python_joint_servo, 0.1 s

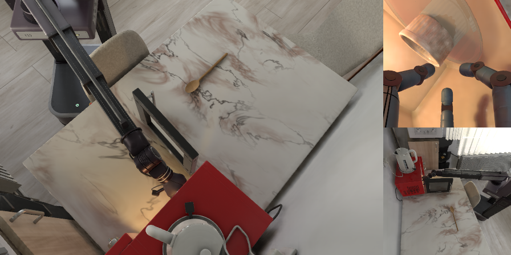R joints -34 220 220 22 -37 -131, 918 641 895, 54 63 -56, -82 53 -20, 39, tips 0 -28 146, 24 14 147, -24 14 147. Torso joints 552. Camera 1022 580 1957, -35 6 -93, 5 100 4
arm.servo_j([-0.585, 0.220, 0.220, 0.383, -0.645, -2.280])
arm.gripper.move(0.039)
arm.move_thumb(0.000, -0.028, 0.146)
arm.move_index(0.024, 0.014, 0.147)
arm.move_middle(-0.024, 0.014, 0.147)
torso.move(0.552)

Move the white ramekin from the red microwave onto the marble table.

arm.servo_j([-0.596, 0.237, 0.237, 0.352, -0.661, -2.250])
arm.gripper.move(0.033)
arm.move_thumb(0.000, -0.023, 0.145)
arm.move_index(0.017, 0.010, 0.144)
arm.move_middle(-0.017, 0.010, 0.144)
